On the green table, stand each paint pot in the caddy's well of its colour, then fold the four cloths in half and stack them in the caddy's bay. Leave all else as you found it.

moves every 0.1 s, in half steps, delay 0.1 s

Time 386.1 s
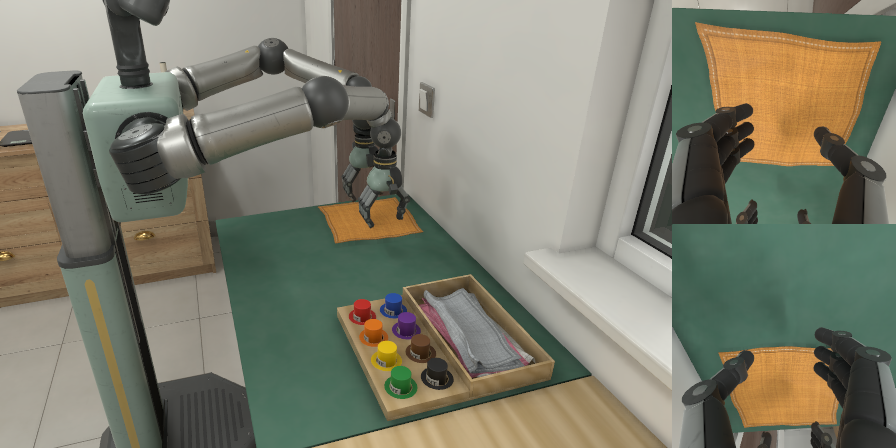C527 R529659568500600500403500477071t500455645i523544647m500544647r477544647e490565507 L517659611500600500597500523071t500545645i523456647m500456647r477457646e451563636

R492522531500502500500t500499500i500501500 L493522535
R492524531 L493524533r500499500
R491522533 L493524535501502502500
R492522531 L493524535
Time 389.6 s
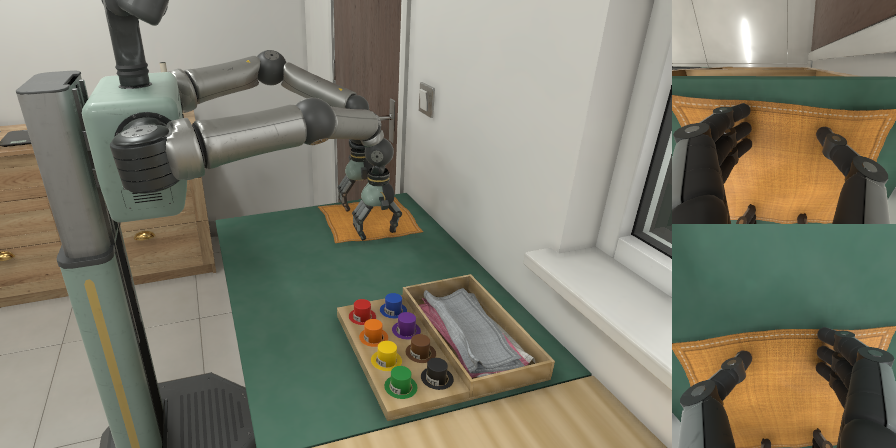C527 R526676581500600499402499479076t500453645i523546647m500546647r477546647e484579524 L514676629499600499598501521076t500548645i523454647m500454647r477454646e449573643

L499504498501500498500
Rr500500499
Rt500499500
Rt500501500i500498500m500499500r500499500 Lt500499500i500502500m500501500r500502500
Rt500503500r500498500 Lt500497500m500502500
Rt500509500i500495500m500495500r500495500 Lt500491500i500505500m500505500r500505500
Rt500515499i500492500m500492500r500492500 Lt500485499i500508500m500508500r500508500
Rt500517499i500490500m500490500r500492500 L499504498t500483498i500510500m500510500r500510500
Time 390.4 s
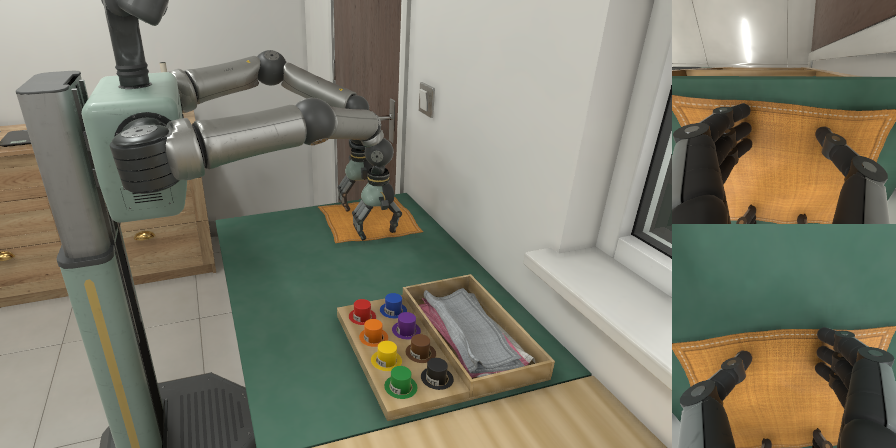C527 R526676581500600499402499479075t500453645i523546647m500546647r477544646e484579524 L514677629499600500598501521074t500546645i523454646m500454646r477455646e449573643

Rt500517498i500490500m500490500r500492500 Lt500485498i500511500m500511500r500510500
Ri500491499m500491499r500493499 Lt500491499i500511500m500511500r500509500
Rt500507499i500492499m500491499r500494499 Lr500508500
Rt500502500r500495500 Lt500511501i500501500m500501500r500498500
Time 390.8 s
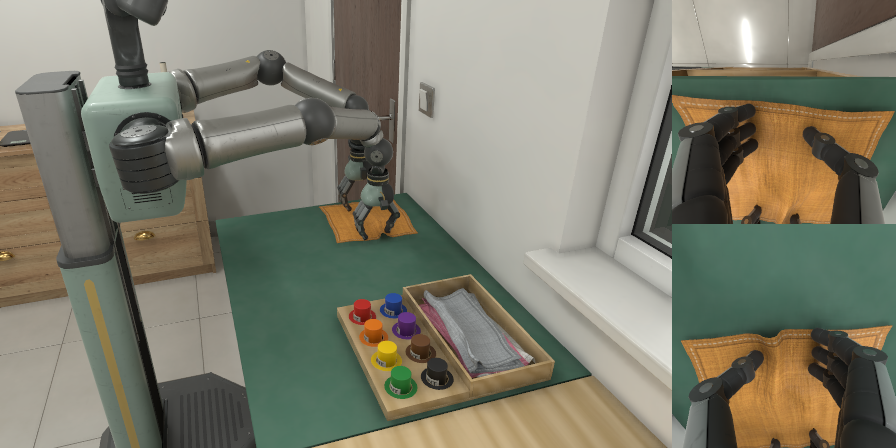C527 R525676581499600499402499479053t500469644i523538647m500539647r477535646e484579524 L513676628499600499598501521052t500530643i523461646m500460647r477463647e448573643

R501504498i500495500m500493500 Li500498500m500499500r500495500
Rt500499501m500495500 Lt500511501
Rt500498501 Li500499500r500495500
hold
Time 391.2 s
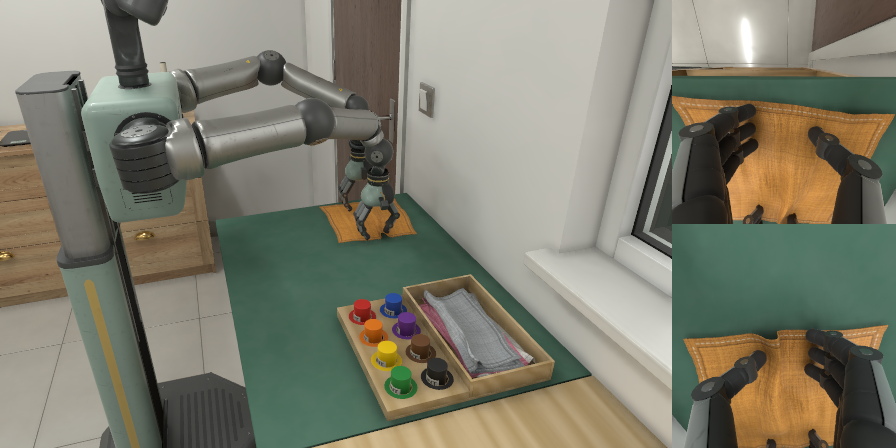C527 R525676581499600499402499479048t500470644i523533646m500536646r477531646e484580524 L514676629499600499598501521062t500539644i523460646m500459647r477462646e449573643

R499498498 L499498498500500500500r500496500
hold
Rm500497500 Lr500499500
Ri500499500m500498500 Lt500502500r500502500
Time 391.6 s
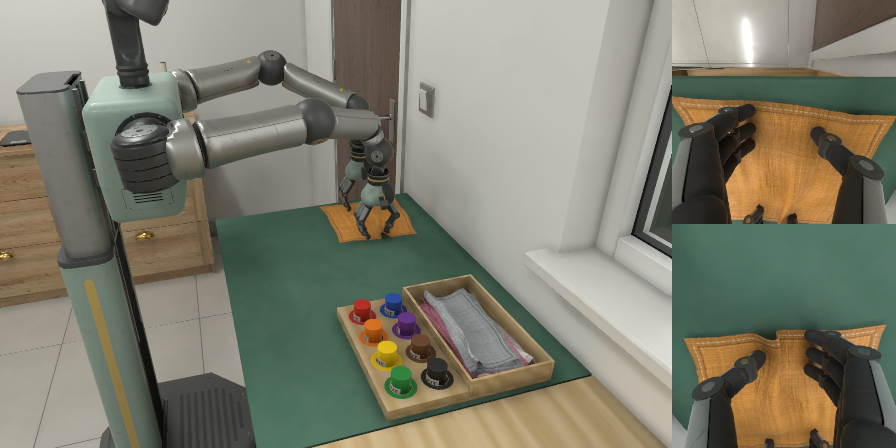C527 R525676581499600499402499479045t500470644i523532646m500533646r477530646e484579524 L514676629498600499598502521063t500540645i523459646m500459647r477458646e449573643

Rr500499500
R499500498t500499500i500499500 Lm500501500
R499502498 L499502498i500501500
R497506497t500498500r500501500 L499504498
Rt500497501 Lm500502500
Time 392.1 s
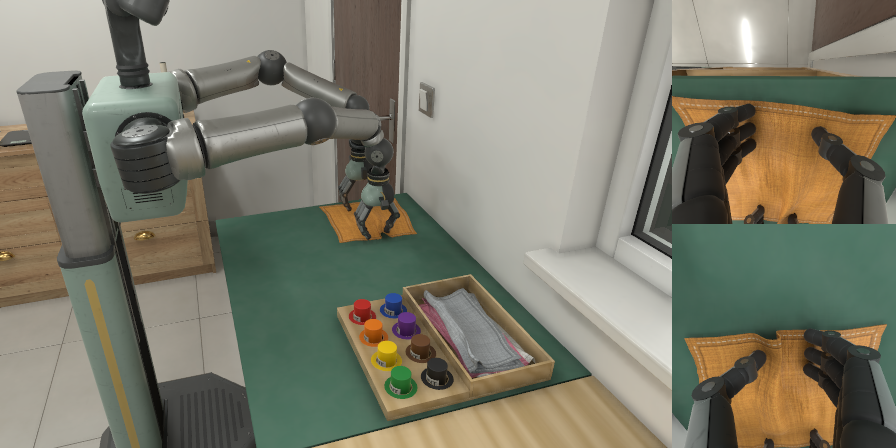C527 R525676581499600499402499479044t500470644i523531646m500531646r477530646e484579524 L514676629499600499598501521065t500542645i523459646m500459647r477459646e449573643

Li500501501
Ri500500501r500502501
Rt500497502m500500501 Lt500498500i500502500m500502500r500502500
Rt500496502 Lt500497500
Lt500491500i500504500m500504500r500504500
Rt500495501 Lt500485498i500507499m500507499r500507499
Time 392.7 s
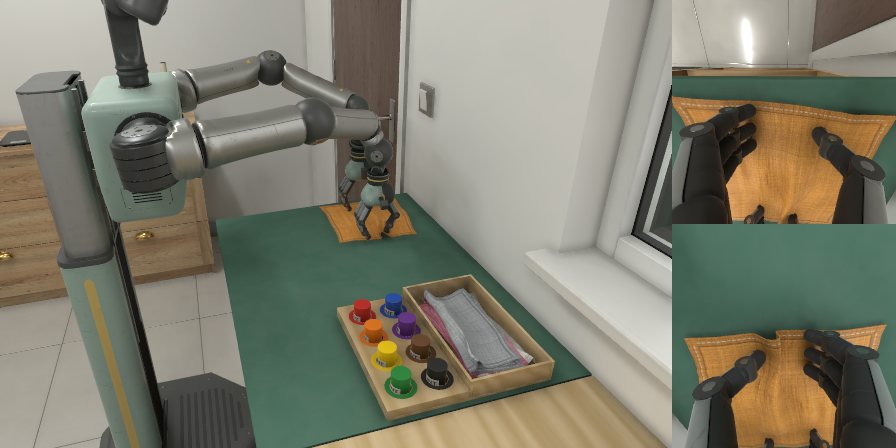C527 R525676581500600499402500479043t500470645i523531647m500531647r477530647e484579524 L514676628498600500598502521064t500542645i523460646m500460646r477460646e449573643

Rr500502500 Lt500483497i500509499m500509499r500509499
Rt500494501i500501500 Lt500485497i500511499m500510499r500509499
L500504500t500491499i500510500m500508500r500507500
Rt500494501 Lt500497500
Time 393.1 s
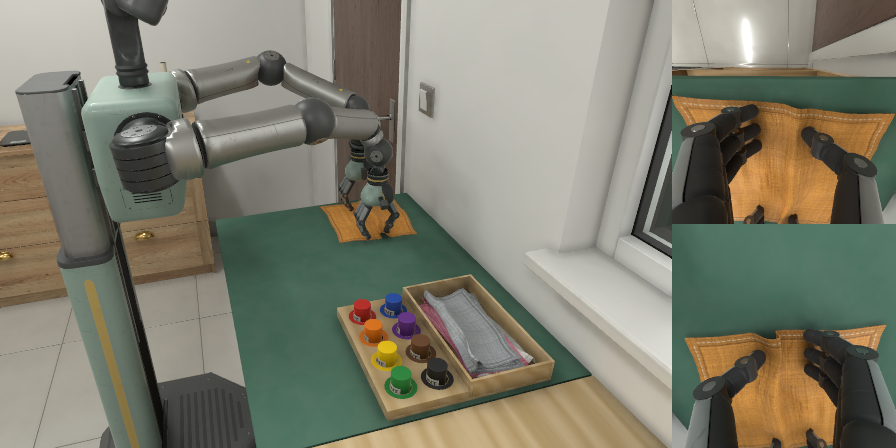C527 R525676581500600499402500479043t500470645i523530647m500531647r477531647e484579524 L514677628498600499598502521043t500527643i523464646m500467646r477468646e449573643

Rt500493501 Lt500501501
Lt500502502i500508500
Rt500493501m500501500
Rt500492501 Lt500503501i500507500m500500501r500499500
Ri500502501 Lt500506501i500505500m500498501r500497501
Rr500500501 Lt500508501i500503500m500496501r500496501
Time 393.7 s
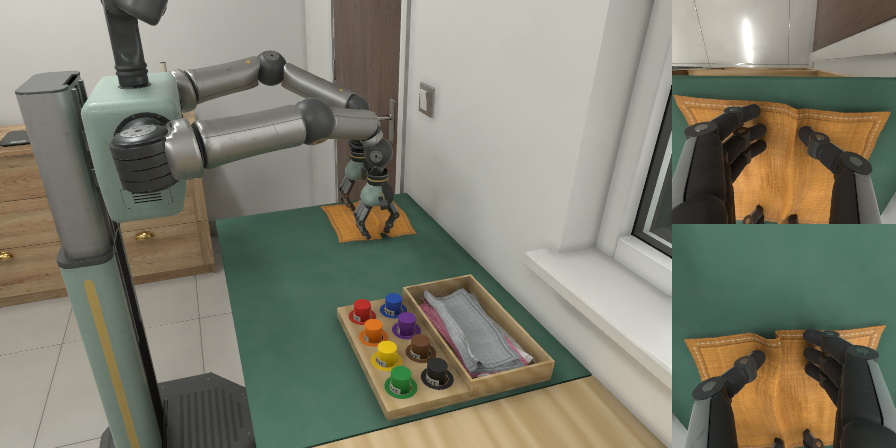C527 R525676581500600499402500479044t500469645i523530646m500530647r477532647e484579524 L513677628498600500598502521036t500526644i523465647m500472646r477472646e449573643

Rt500492501
Rt500492501 Lt500506501i500504500m500495500r500497500
Rt500497501i500501500m500499500r500498500 Lt500501500i500501500m500499500r500499500
R501508498t500502500i500498500m500498500
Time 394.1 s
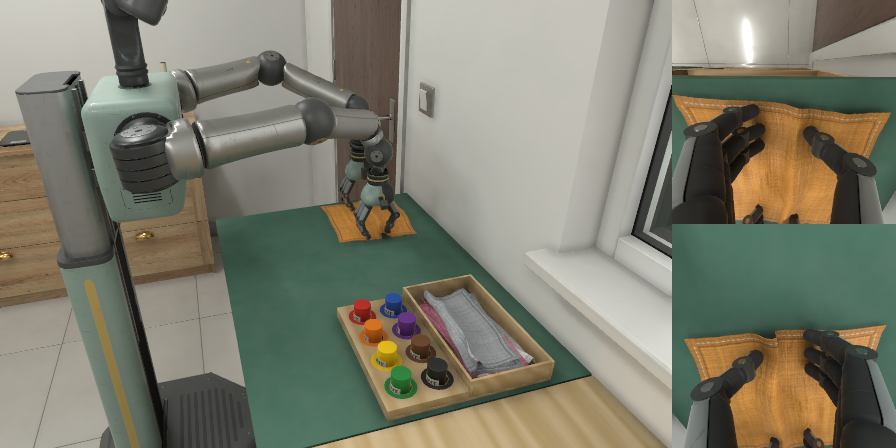C527 R525676581500600499402499479047t500467645i523530647m500531647r477532647e484579524 L514676628498600499598502521045t500532645i523464647m500470646r477470646e449573643

Rt500508499i500496499m500496499r500495499 Lt500496500i500503500m500503500r500502500
R502508499t500513497i500493498m500493498r500492498 Lt500490498i500506499m500506499r500505499
Rt500517496i500490498m500491498r500489498 Lt500485497i500509499m500509499r500508499
R499506498 Lt500485496i500510499m500510499r500509499
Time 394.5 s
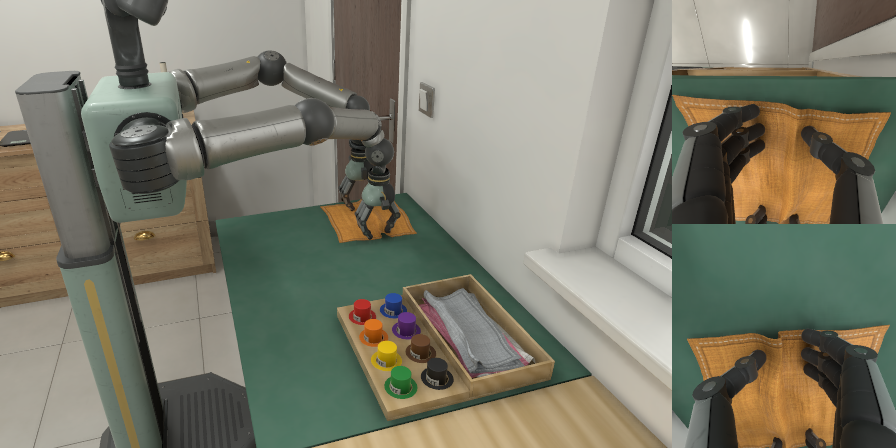C527 R526676581500600499402500479037t500472644i523527646m500526646r477529646e484580525 L514677628498600499598502521039t500527644i523464646m500470646r477472646e449573643

Rt500508498m500496500 Li500510499m500510499r500507499
Rt500502501i500495500 Lt500496499
Rt500498502m500499501r500495500 Lt500501502i500507500m500504500
Rt500496502i500497501m500500501r500496501 Lt500503502i500506500r500500501
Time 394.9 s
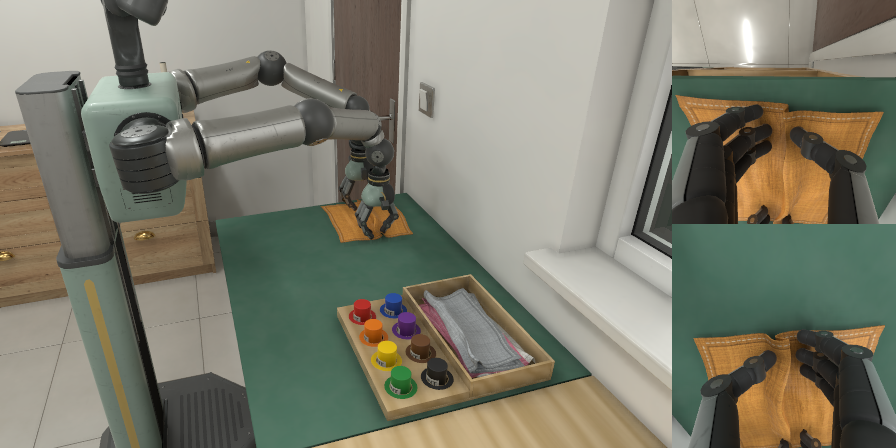C527 R526676581499600499402499478021t500482642i523524646m500521645r477525646e484580525 L514677628498600499598502521019t500516641i523468646m500479645r477479645e449573643

Rt500498501i500496500r500497500 Lr500500501
Rm500499500r500497500 Lt500502501i500507500
Rt500498501i500497500 Lt500502501i500506500
Rm500500501r500498500 Lt500502501
R503506497t500496501i500499500m500502500r500499500 L504504499501500496500t500504501i500507500m500498500r500499500
R505506497 Lt500505501i500510500m500497501r500498501
R507506498501500496500t500496501i500499500m500502500 L506506500499502496500t500504501i500513500
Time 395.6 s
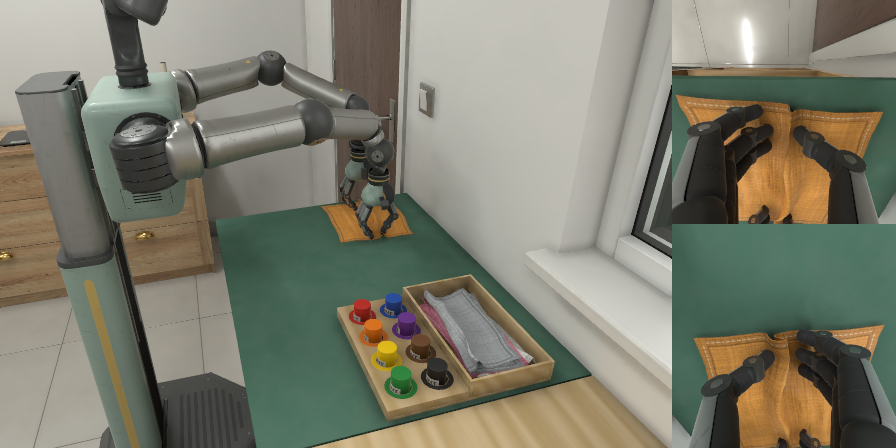C527 R526676581499600499402499479024t500480644i523523646m500521646r477524646e483580526 L514676629499600500598501522024t500521644i523467647m500479646r477479646e449573643

R509506498t500498501i500497500m500499500r500497500 L508506500499502496500t500501501i500502500m500499501
R509506498t500502500i500498500r500498500 Lt500495499i500505499m500503499r500503499
R509508498t500509498i500493499m500496499r500495499 L508508500t500488496i500508497m500506498r500506498
R509508498t500514495i500490498m500493498r500492498 L508508500t500485495i500512498m500508498r500508498
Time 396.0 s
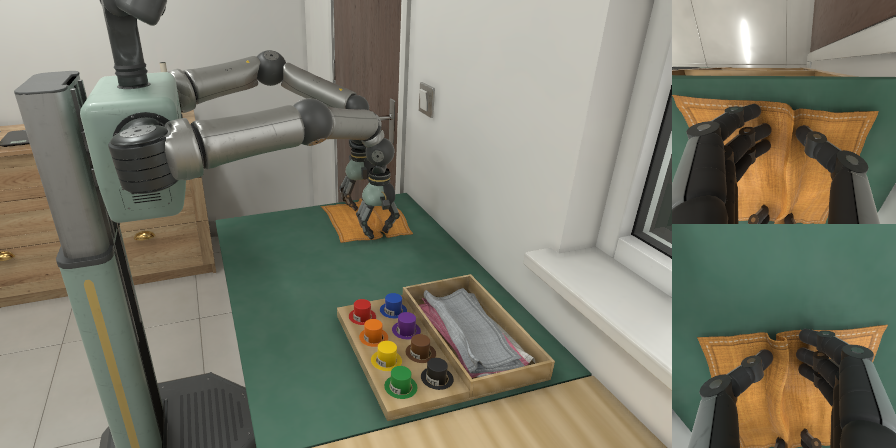C527 R527676581500600499402499479025t500479644i523527647m500521646r477525647e483580526 L514676629499600500598500521025t500521644i523464647m500479646r477479646e449573642

R509508498t500513495i500488497 L508506500i500513498
R511508499t500510496i500487497m500495499r500493498 L508506500t500492497i500513499m500505499r500505499
R511506499i500486498m500496500r500495499 L508506502t500494498i500513498m500504499r500504499
R508506500t500504500 L508506502i500513499m500504499r500504499
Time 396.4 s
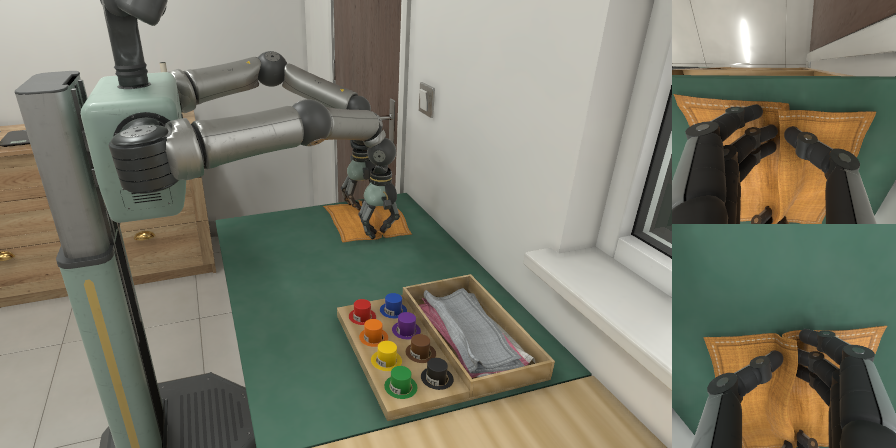C527 R528676582500600499402499479006t500491640i523525646m500515644r477517645e482581528 L516677629499600500598501521006t500509640i523467646m500486645r477485645e450573642

R506506500t500503500i500489499m500497500r500497500 L508506500t500497500i500513499
Rt500503500i500489498m500497499r500497500 Lt500497500m500503500r500503500
Rt500503500i500489498m500496499r500497500 Li500512499m500503500
Ri500489498 Lt500496499m500504499r500503500
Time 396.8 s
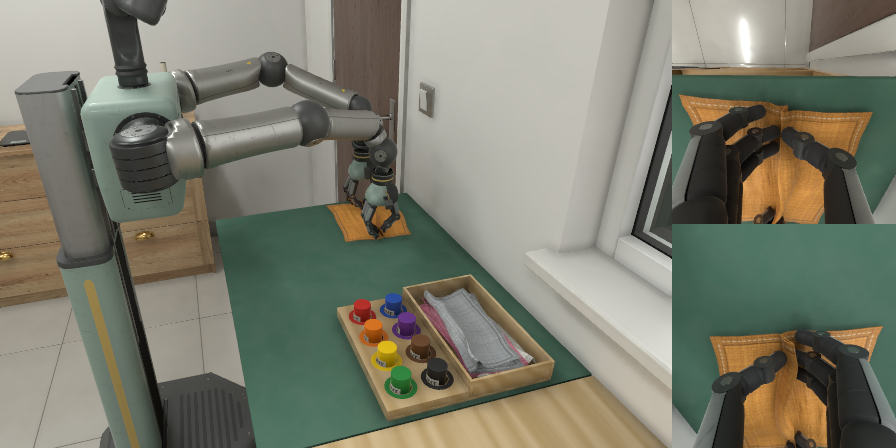C527 R529676582500600499402500479001t500494640i523521646m500513645r477513644e481582529 L517677629500600500598500522001t500506640i523471646m500488644r477489644e450574641

Rr500498500 Li500512499m500505499
Rr500498500 Lr500502500
Rt500503499i500491498m500495499 Lt500495499i500512498m500506499r500502500
Rt500502500i500492499 Lt500496499
Rt500504499i500490499m500494499r500498500 Lt500495498i500512498r500502500
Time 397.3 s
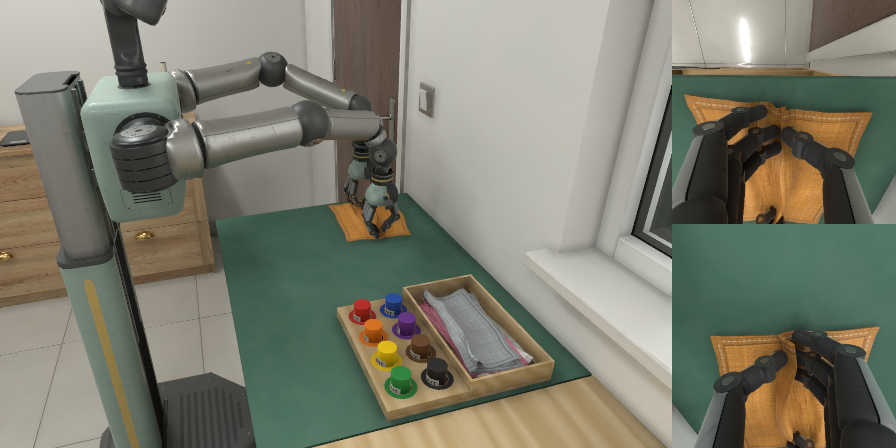C527 R529676582500600499402500479000t500495640i523518645m500513645r477510644e481582529 L517677629500600500598500522000t500505641i523474646m500488646r477492644e450574641

Rt500505498i500490498 Lt500494497m500507497r500502499
Ri500489498m500493498 Li500509498r500503499
Rt500506498r500498500 Lm500508497
Lm500508498
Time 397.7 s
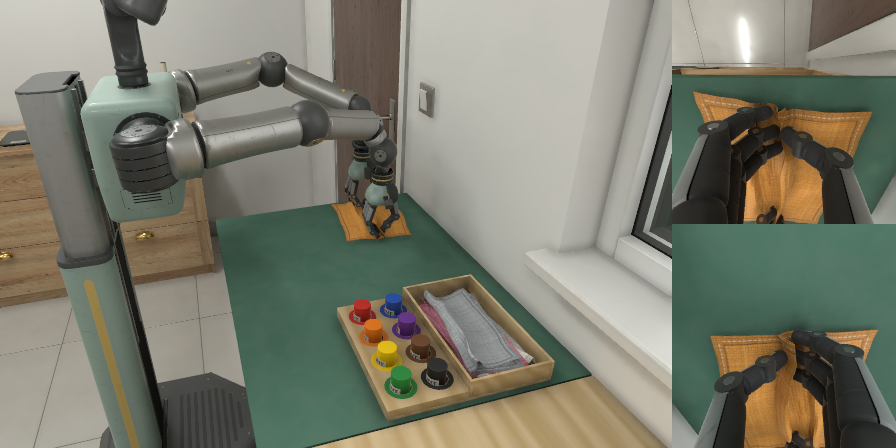C527 R529676582500600499402500479000t500495641i523517646m500513646r477508644e481582529 L517677629500600500598500521000t500505641i523479646m500488646r477493644e450574641

Ri500489497r500498499 L500506500
Rt500506497m500492497 Lt500494498
Rt500507497i500488497r500498499 Li500502500
Lm500509498r500502500
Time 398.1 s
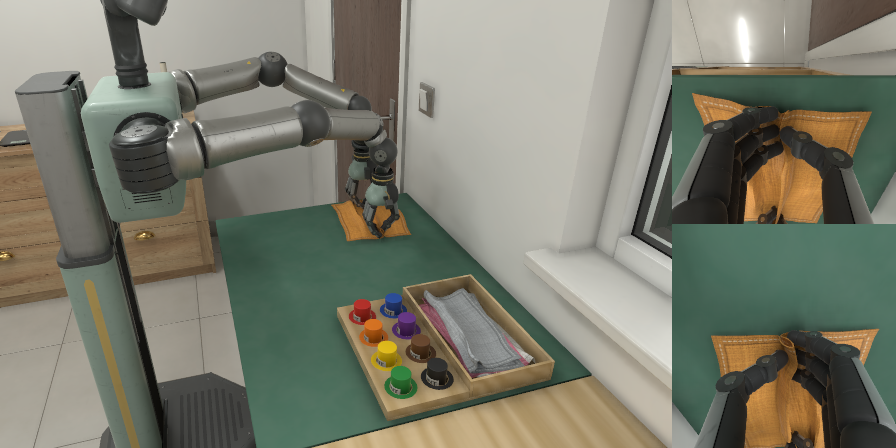C527 R529676582500600499402500479000t500496641i523510645m500514646r477507644e481582529 L517677629501600500598500521000t500504641i523485644m500487646r477494644e450574641

Rm500490498 Lt500493497m500510497
Li500502500
R501504496r500498500 L500506500r500503499
R501502498t500506497m500489497 L500502500
R501498498i500499500 L500498500t500493497m500511497
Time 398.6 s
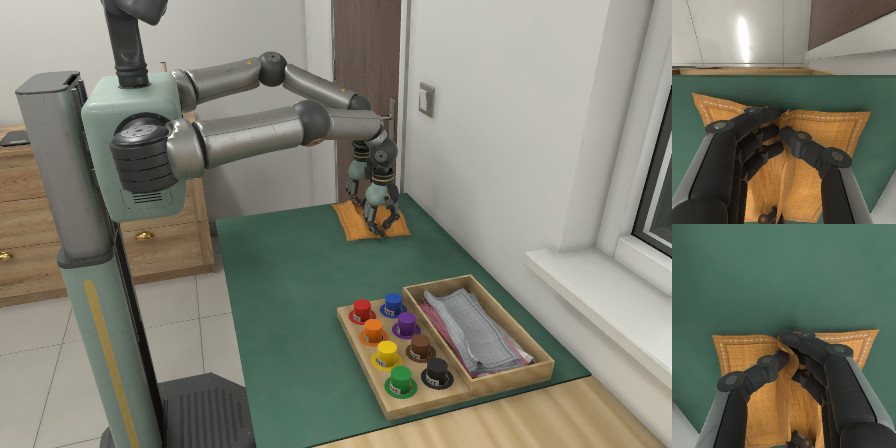C527 R529676582500600499402500478000t500497641i523505643m500514646r477507644e482581528 L517676629501600500598500521000t500504641i523486644m500487646r477494644e450573641

R499494498r500498499 L499494498
R497490497t500507497m500489497r500498499 L499488498t500492497i500502500
R497484495i500499500 L499484498r500503499
R497480495501500498500 L497480497501498498500m500511496
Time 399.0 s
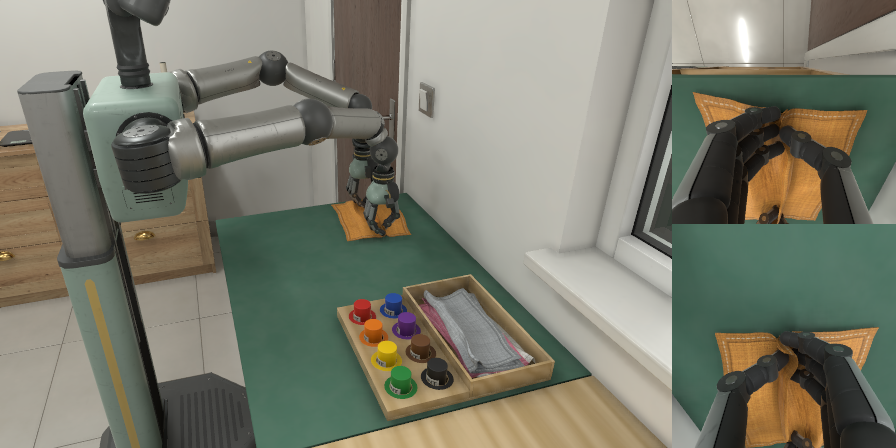C527 R529674582500600499402500478000t500497642i523505643m500513647r477505644e482580527 L517675629501600500598499521000t500504642i523488644m500487647r477496644e449572642

R495476495501498496500t500508496i500499500m500489496r500498500 L495476497501498496500t500491496i500502500m500512496
R495472497501498496500m500488496 L495472497501498496500r500503500
R497468497502498494500i500499500 L493468494503498497500m500513496
R497466495503496495500 L495466495503496495500t500491495r500503499
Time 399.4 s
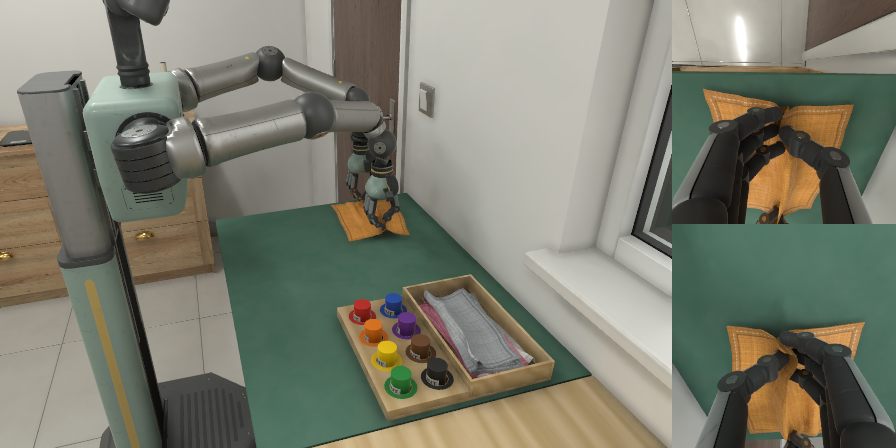C527 R529669582504600500403504477000t500497642i523504644m500513647r477504644e484575524 L517669629503600501597497523000t500503642i523489644m500487648r477497644e447569644

R497466495503496495500i500499500 L495466495502496494500t500490495i500501499m500514495r500503499
R497466495502496494500 L495466495502496494500
R497466497502496494500i500499500r500498499 L495466497502496494500
R497470497502498494500t500509496 L495470497502498494500
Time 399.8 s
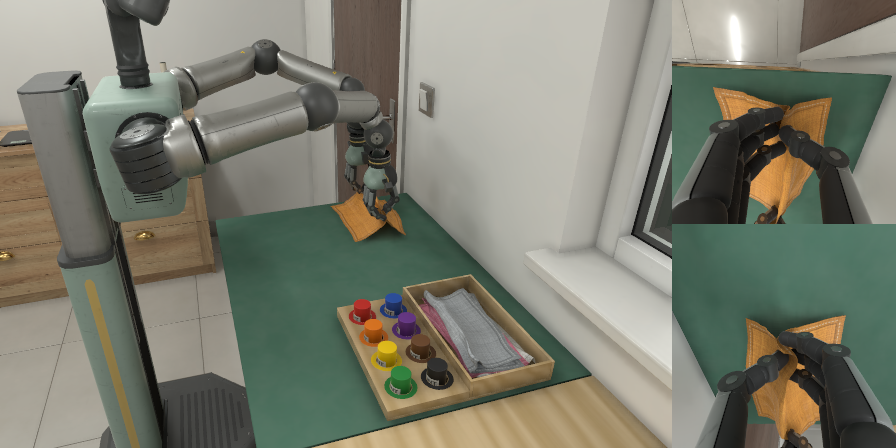C527 R529662582508600502404508474000t500497642i523504644m500513647r477504644e485570520 L516663628507600502596492525000t500503642i523490644m500487648r477497644e445566647

R497478497501498496500 L495476497501498496500
R497486495 L497486497r500503499
Ri500499500m500487496
hold
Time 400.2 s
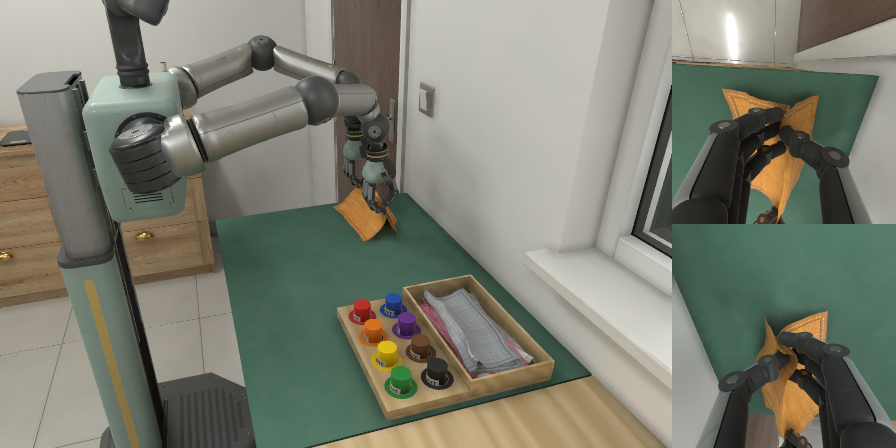C527 R529658582510599503404510473000t500497642i523503644m500514647r477503644e486567518 L516659628510599503596490526000t500503642i523490643m500487648r477498644e442563648

hold
Rt500509495
Rr500498500
hold
Ri500499500
Rt500510495m500486495
hold
R499492498501500498500 L499492496501500498500
R499482496 L499482496
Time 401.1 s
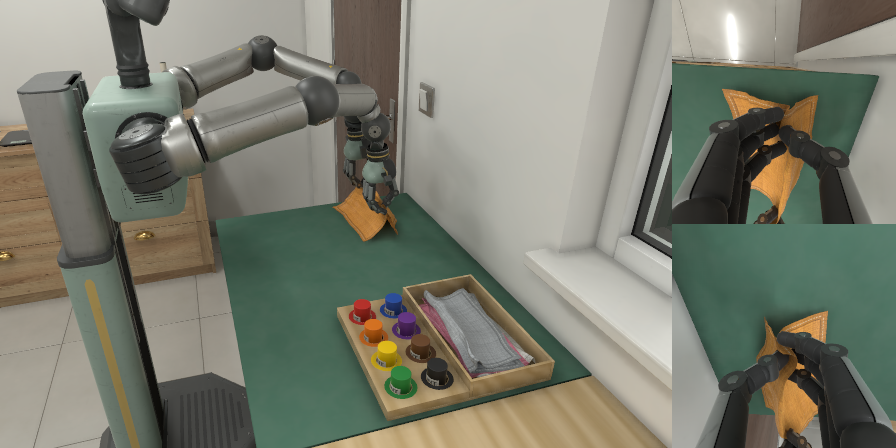C527 R529658582510600502404510473000t500497642i523502644m500513648r477503644e486567518 L516659628509600503596490526000t500503642i523490643m500487648r477498644e442563648

R500468494503500497500 L499468496501500496500
R500458494503500495500 L500458494503500495500
R500452492502500494500r500498499 L500452492503500495500
R500452492502500494500 L500452494502500494500
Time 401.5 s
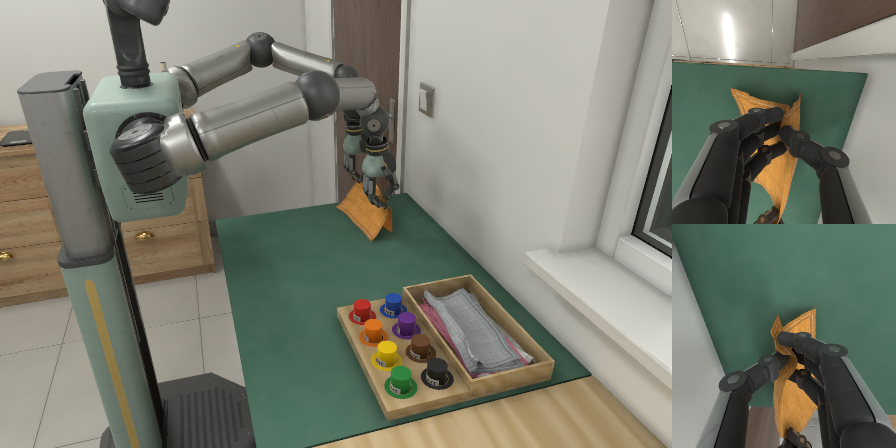C527 R529652582512599504404513473000t500497642i523502644m500514648r477503644e486563515 L516653627512599504596487526000t500503642i523490643m500487648r477498644e441560649

R500452494502500494500 L500452494502500494500
R500452492502500494500 L502452494502500494500e496474493
R507456481502500494500 L507456481502500494500
R515462467502500494500 L513462466502500494500
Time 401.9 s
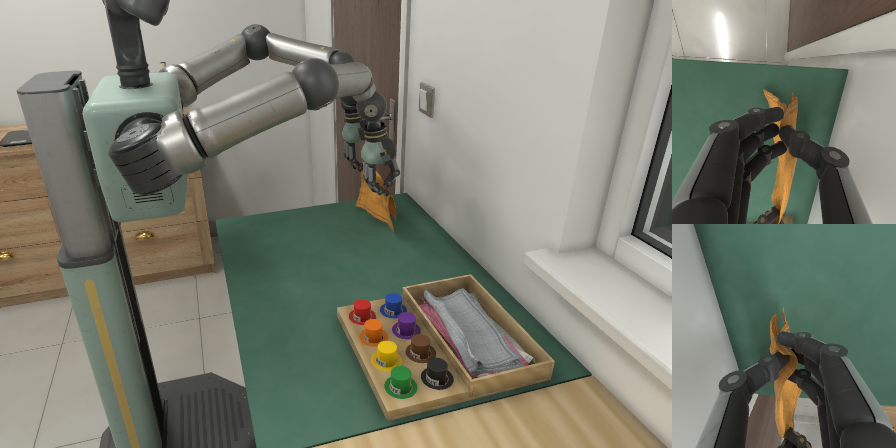C527 R530642581517598505405517474000t500497642i523502644m500514648r477502644e486556512 L517643626517598505595483526000t500503642i523490643m500487648r477498644e438554649

R521466454502500492500 L521468454502500494500
R525470447504500493500 L527470447502500492500
R527472445504500493500 L525472445502500492500
R527472447502500492500 L525472447502500492500
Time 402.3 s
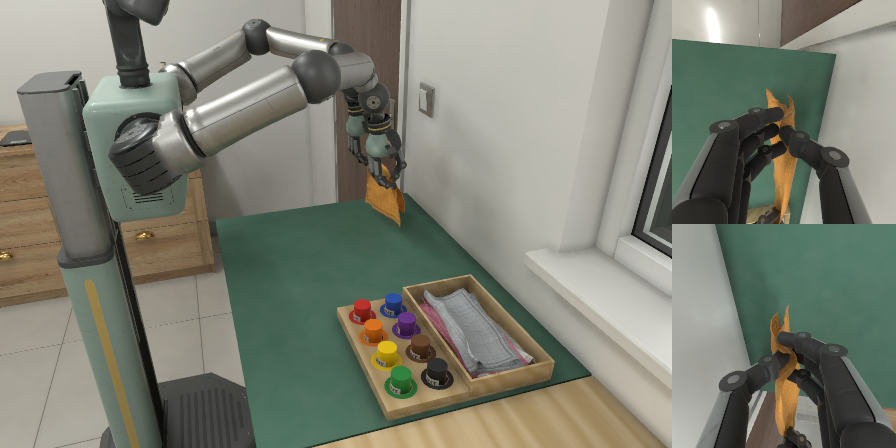C527 R534635572522597506406523474000t500497642i523502644m500514648r477502644e487551501 L522636618522597506594478526000t500503642i523490643m500487648r477498644e441551644

R525476445502500494500 L525474445502500492500
R526480441502500494500e503486451 L526480443502500492500
R527486437502500494500 L527486437502500492500
R528492433502502494500 L526494433502500494500
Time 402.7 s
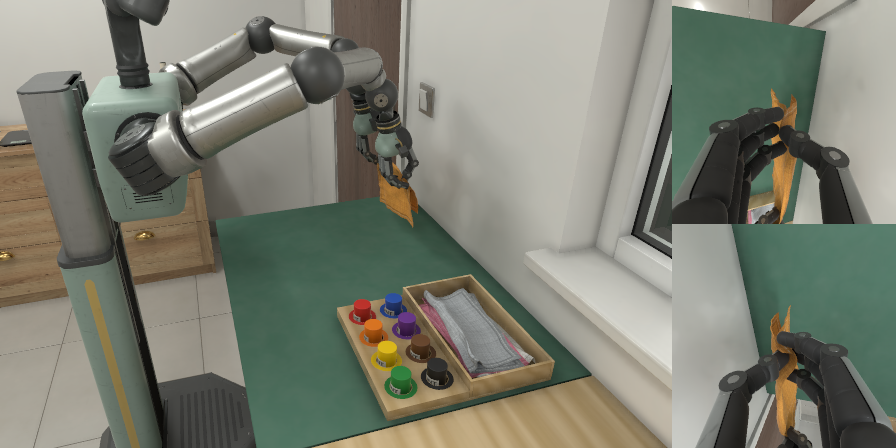C527 R542629558527596508408529474000t500497642i523502644m500514648r477502644e488547486 L528630604527596508592471525000t500503642i523490643m500487648r477498644e447549634

R529496431502502494500 L529498431502500494500
R529498431502500494500 L529498431502500494500
R529498431502500494500 L527496431502500494500
R526498433502500494500 L526496433502500494500e524502432
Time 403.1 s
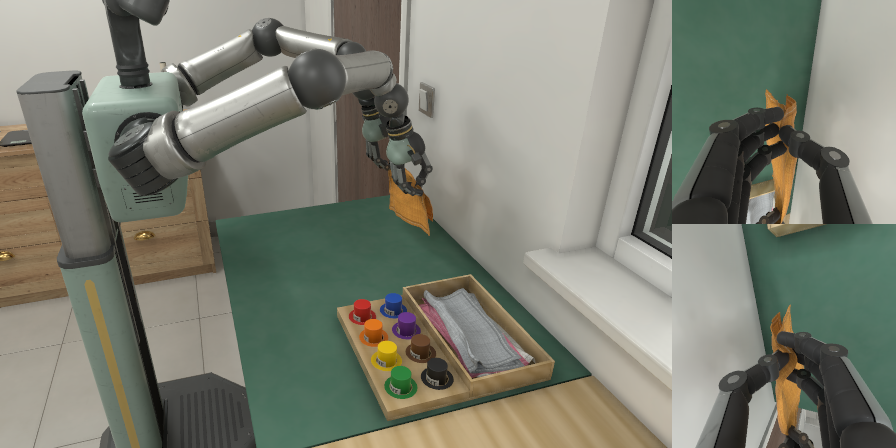C527 R548629543531595509409533475000t500497642i523502644m500514648r477502644e489548472 L535630589531595509591468525000t500503642i523490643m500487648r477498644e453550621

R526498434500500494500 L526498434502500494500
R528496433500500494500e494502455 L526498433502500494500
R524496442501500496500e493500463 L521498444
R518496457501500496500 L515498459499500496500
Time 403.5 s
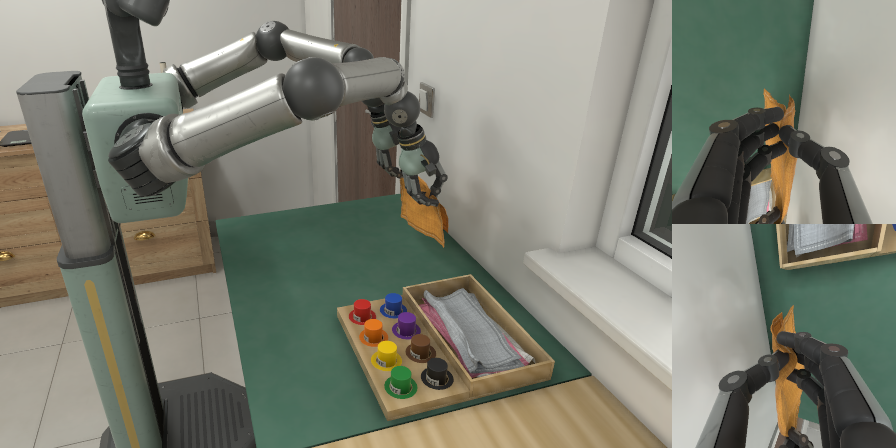C527 R555629528535593510410537475000t500497642i523502644m500514648r477502644e487548461 L542629574535593510590464525000t500503642i523490643m500487648r477498644e457550607

R509498475 L508498477
L502498494
hold
hold
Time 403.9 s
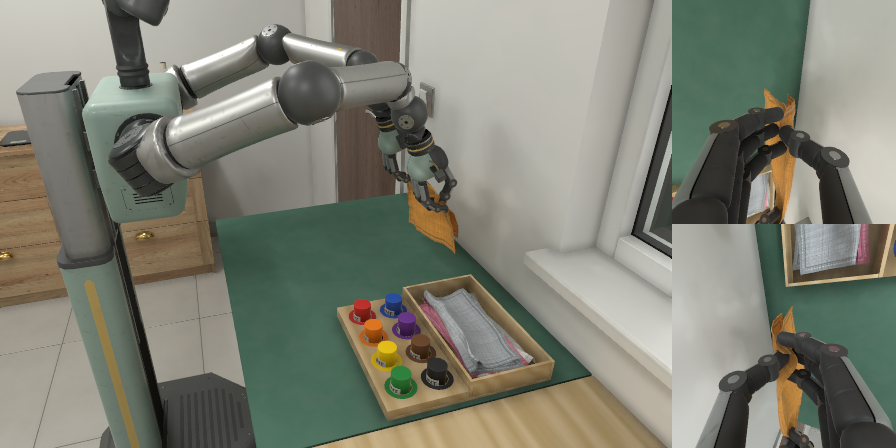C527 R557629523536593510411538475000t500497642i523502644m500514648r477502644e486548459 L544629569536593510589463525000t500503642i523490643m500487648r477498644e458551604

R498498501
hold
R498498501
R497498505 L495498503
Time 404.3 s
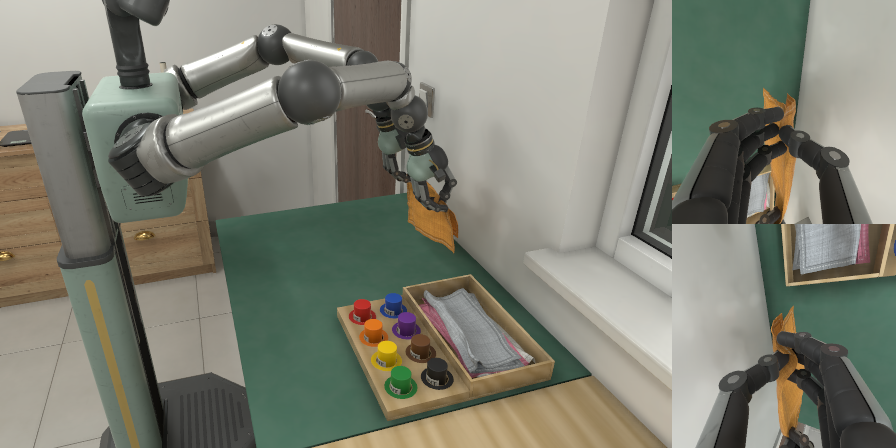C527 R557629524536593510411538476000t500497642i523502644m500514648r477502644e486548459 L544629570536593510589463525000t500503642i523490643m500487648r477498644e458551604

hold
L497498503
hold
hold
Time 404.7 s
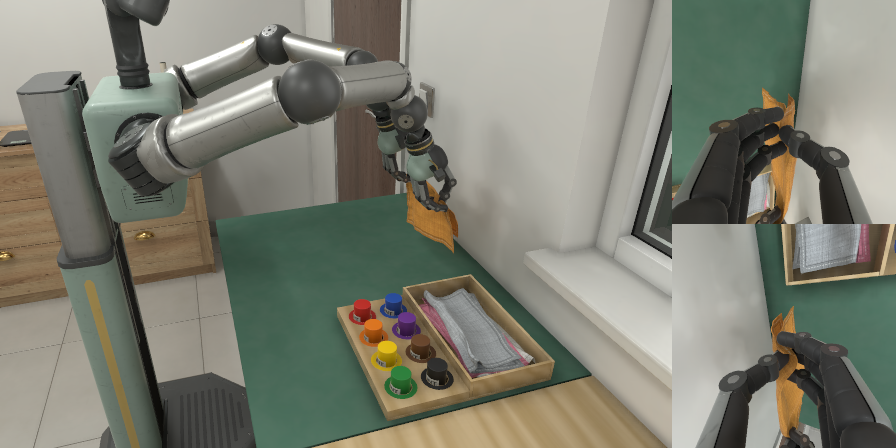C527 R557629524536593510411538476000t500497642i523502644m500514648r477502644e486548459 L544629570536593510589463525000t500503642i523490643m500487648r477498644e458551604

B500499500
B500494500
B500484500
R499498498 B500473500
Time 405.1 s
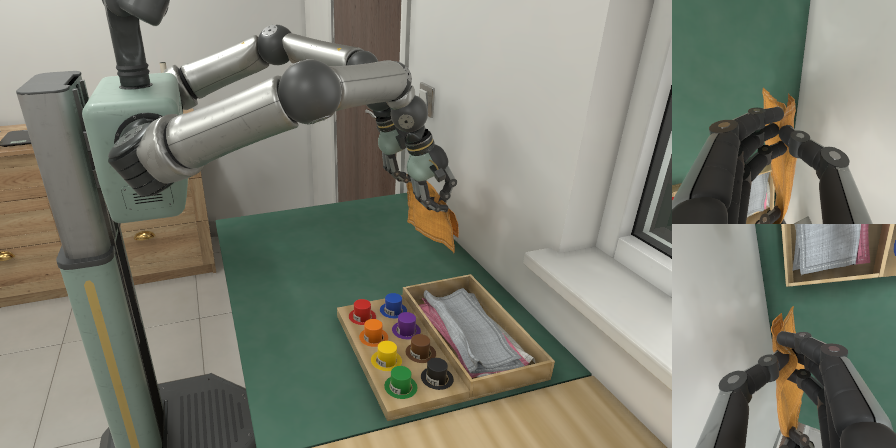C527 R557628523536593510411538475000t500497642i523502644m500514648r477502644e487548458 L544629569536593510589463525000t500503642i523490643m500487648r477498644e458551603

R500500492502500501500 L498498493502500501500 B500464501
B501455501
L499498496 B501449500
B501443500
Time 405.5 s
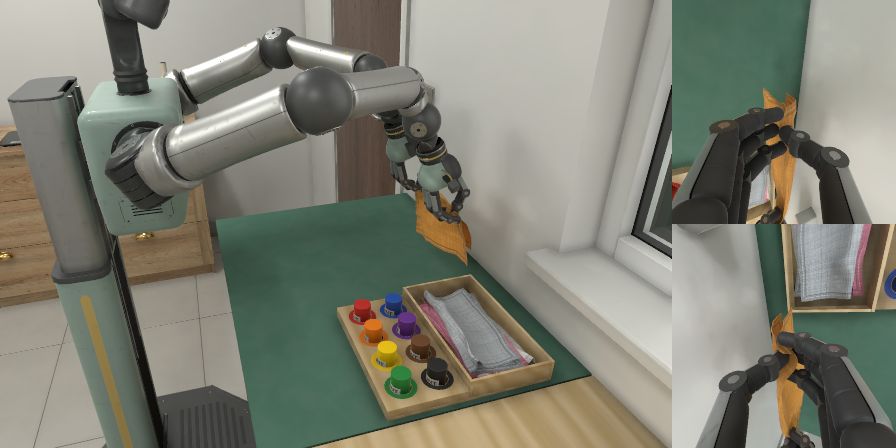C527 R562629507536593510411538475000t500497642i523502644m500514648r477502644e491548444 L549629552536593510589463525000t500503642i523490643m500487648r477498644e462551589

B500439501
B500437501
B501438501
B501440500
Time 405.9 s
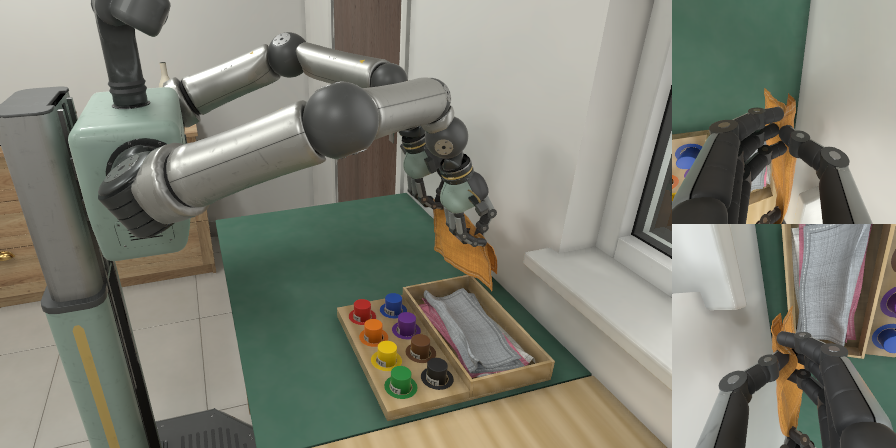C527 R570629481536593511411538475000t500497642i523502644m500514648r477502644e498548419 L556629527536593510589463525000t500503642i523490643m500487648r477498644e469551564

B500443500
B500448501
B501455501
B501463500
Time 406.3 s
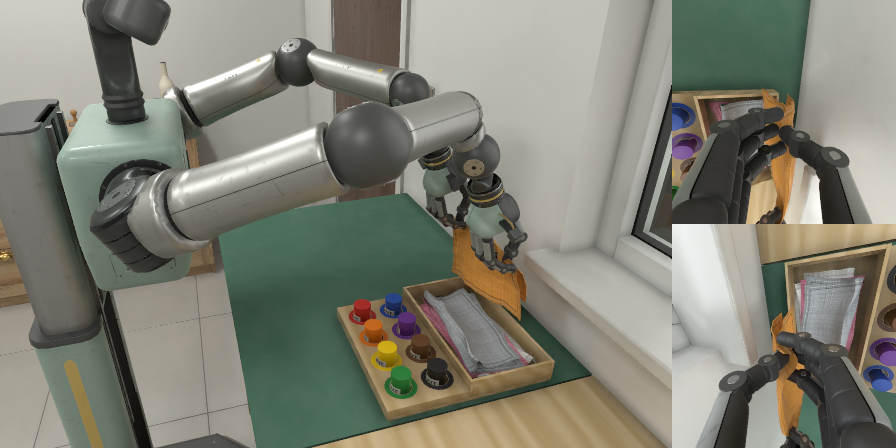C527 R577629458536593511411538475000t500497642i523502644m500514648r477502644e505548395 L563630503536593511589463525000t500503642i523490643m500487648r477498644e476551540

B500472500
B500482500
B500493500
hold
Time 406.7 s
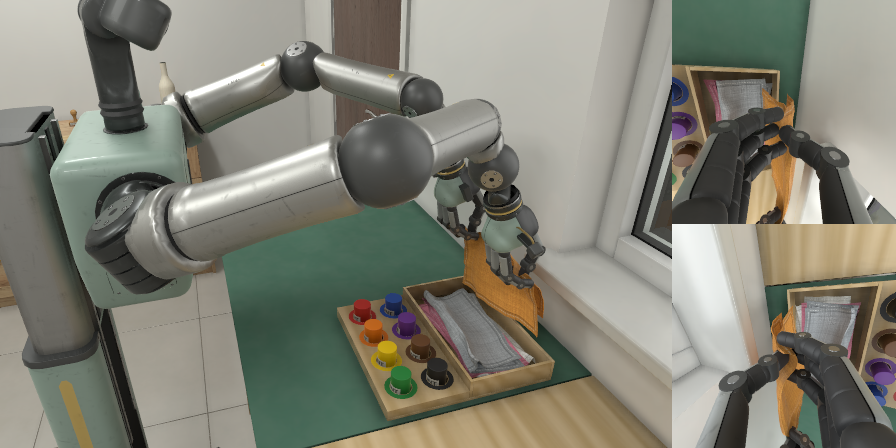C527 R580629447536593511411538475000t500497642i523502644m500514648r477502644e509548383 L566630493536593511589463525000t500503642i523490643m500487648r477498644e480551528

R497496505
hold
hold
hold
